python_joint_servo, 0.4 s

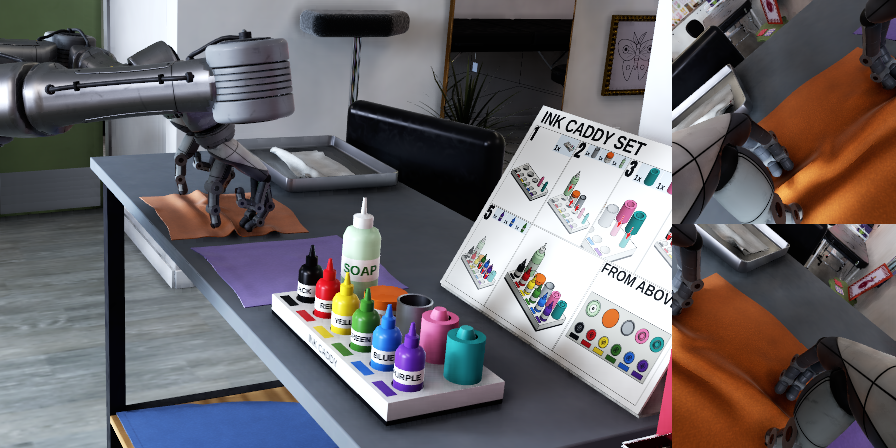R joints 84 72 -79 123 -111 77 -96, 510 -207 20, -16 3 -99, 97 -17 -17, 39, tips 14 23 134, 25 77 135, 7 79 135, -11 43 72. L joints 77 37 -72 124 56 -89 85, 549 -24 20, -16 4 -99, -95 27 16, 38, tips 14 -23 134, 25 -77 135, 7 -79 135, -11 -43 72. Torso joints 561. Base. Camera -293 -1547 525, 58 76 -31, 81 -59 6
right.servo_j([1.472, 1.254, -1.373, 2.155, -1.929, 1.341, -1.682])
right.gripper.move(0.039)
right.move_thumb(0.014, 0.023, 0.134)
right.move_index(0.025, 0.077, 0.135)
right.move_middle(0.007, 0.079, 0.135)
right.move_ring(-0.011, 0.043, 0.072)
left.servo_j([1.345, 0.651, -1.249, 2.167, 0.983, -1.548, 1.491])
left.gripper.move(0.038)
left.move_thumb(0.014, -0.023, 0.134)
left.move_index(0.025, -0.077, 0.135)
left.move_middle(0.007, -0.079, 0.135)
left.move_ring(-0.011, -0.043, 0.072)
torso.move(0.561)
base.move(0.000, 0.000, 0.000)

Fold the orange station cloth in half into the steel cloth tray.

right.servo_j([1.471, 1.254, -1.373, 2.174, -1.931, 1.347, -1.664])
right.gripper.move(0.040)
right.move_index(0.025, 0.078, 0.135)
right.move_middle(0.007, 0.078, 0.135)
left.servo_j([1.352, 0.659, -1.262, 2.186, 0.990, -1.545, 1.508])
left.move_index(0.025, -0.078, 0.135)
left.move_middle(0.007, -0.078, 0.135)
